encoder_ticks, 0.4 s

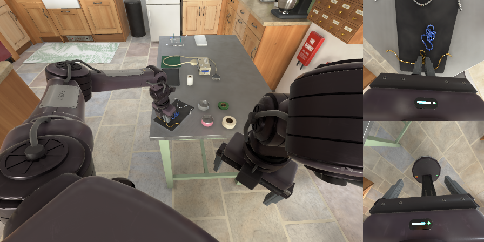R joints 150 7 -114 123 -42 41 -149, 306 28 294, 0 0 -100, 0 -100 0, 110. L joints 73 64 -96 74 -60 -3 101, 517 458 15, 14 0 -99, 2 -100 0, 8. Torso joints 811. Camera 117 51 659, 52 40 -76, 61 -79 0
3749,2129,753,3450,1566,2514,357,110,2883,2779,953,2890,1368,2016,3194,8,811

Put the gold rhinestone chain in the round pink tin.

3749,2129,753,3450,1566,2514,357,110,2884,2780,954,2892,1367,2015,3195,0,811
